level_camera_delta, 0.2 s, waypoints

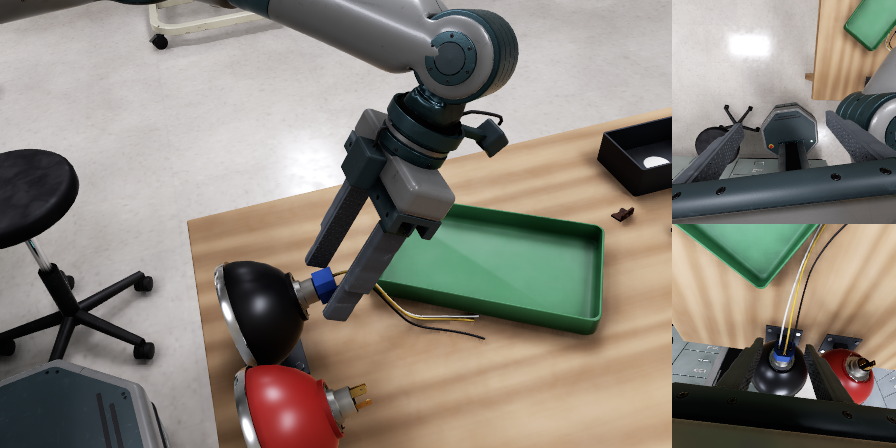R -44 473 424, -50 85 -14, 27 0 -96, 64. L -246 167 765, 0 100 0, 42 0 -91, 128. Camera 563, -5 68 73, 100 8 0

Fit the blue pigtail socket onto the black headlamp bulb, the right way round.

R505487501500500500500 L498499499500500500500
